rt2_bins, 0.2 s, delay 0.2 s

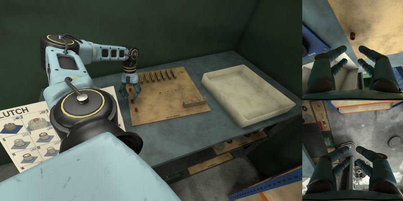R 434 -259 274, 0 0 -100, -30 -95 0, 15, tips 19 -16 131, 19 15 131, -19 16 131, -19 -16 131. L 270 565 86, -22 -27 -94, 78 -63 0, 26, tips 19 21 131, 19 -21 131, -19 -21 131, -19 21 131. Base. Head 58 49. Camera 94 68 640, 34 56 -75, 85 -52 0

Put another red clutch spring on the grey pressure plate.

0 128 128 128 128 128 128 221 128 128 128 128 128 128 128 128 128 128 128 128 127 128 121 128 128 128 195 128 128 128 128 128 128 128 128 128 128 128 128 128 128 128 128 128
